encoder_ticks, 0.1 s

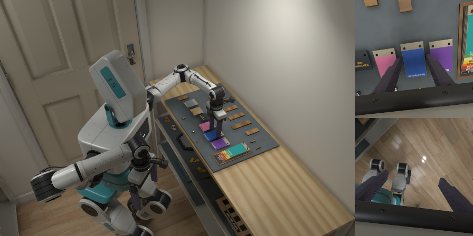R joints -10 134 46 119 -38 91 -128, 297 -224 249, 0 0 -100, 0 -100 0, 128. L joints 80 78 -71 115 92 -99 84, 383 384 50, 0 1 -100, 74 -67 0, 63. Torso joints 243. Base. Camera 726 -838 1308, -31 67 -68, 92 39 -3
1935,3576,2576,3399,1619,3080,591,128,2961,2939,1238,3353,3092,919,3003,63,243,0,0,2048

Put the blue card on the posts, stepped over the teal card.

1935,3575,2576,3399,1619,3080,591,128,2941,2943,1228,3355,3077,943,3000,63,243,0,0,2048
